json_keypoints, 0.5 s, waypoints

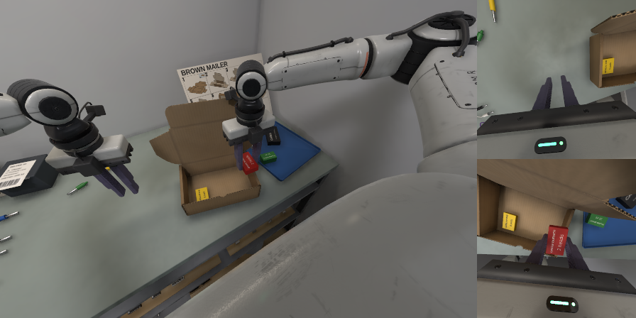R 418 -242 114, 0 -1 -100, -9 -100 1, 44. L 499 98 122, 0 0 -100, -27 -96 0, 24. Base. Head -31 48. Camera 138 -40 515, 57 -34 -74, -52 -86 0
{"right": {"points": [417.7, -240.3, 234.3, 420.4, -209.8, 113.9, 414.6, -273.7, 114.7]}, "left": {"points": [499.7, 98.1, 242.4, 493.4, 76.8, 122.5, 505.3, 119.0, 122.3]}, "base": [0.0, 0.0, 0.000], "head": [-0.541, 0.839]}

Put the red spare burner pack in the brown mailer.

{"right": {"points": [411.8, -202.0, 168.5, 419.4, -172.4, 48.5, 403.7, -231.6, 48.5]}, "left": {"points": [498.9, 97.5, 243.1, 492.8, 76.2, 123.2, 504.6, 118.4, 123.1]}, "base": [-0.4, 0.0, 0.000]}
